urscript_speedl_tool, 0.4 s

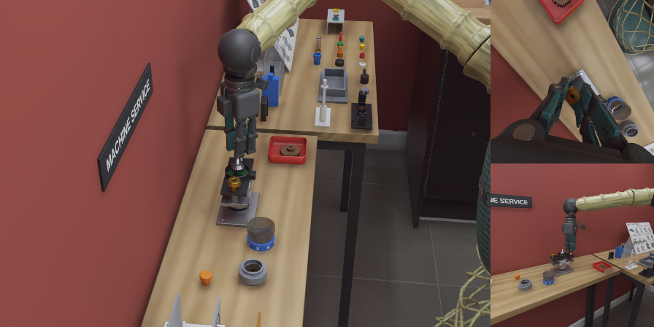R -17 860 1348, 1 100 2, 51 1 -86, 23. Camera 1002, 0 56 83, 100 1 0

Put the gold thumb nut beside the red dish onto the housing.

speedl(in_tool([0.001, -0.001, 0.016, 0.00, 0.00, 0.00]), a=5)
rq_move(225)
